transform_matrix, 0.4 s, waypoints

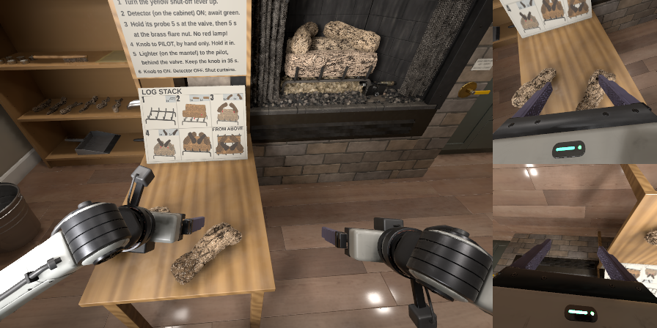R 466 -208 612, 64 0 -77, 0 100 0, 118. L 462 212 616, 64 0 -77, 0 -100 0, 118. Base. Head 6 40. Camera 155 9 1067, 76 8 -64, 10 -100 0
right matrix: -0.771 -0.003 0.637 0.466 -0.004 1.000 0.001 -0.208 -0.637 -0.002 -0.771 0.612; gripper: 0.118
left matrix: 0.771 0.003 0.636 0.462 0.005 -1.000 -0.002 0.212 0.636 0.004 -0.771 0.616; gripper: 0.118
base: 0.000 0.000 0.000
head: 0.099 0.700

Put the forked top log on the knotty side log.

right matrix: -0.770 -0.004 0.638 0.465 -0.003 1.000 0.002 -0.210 -0.638 0.000 -0.770 0.612
left matrix: 0.772 0.004 0.636 0.463 0.004 -1.000 0.001 0.210 0.636 0.002 -0.772 0.616
base: 0.009 0.000 0.090
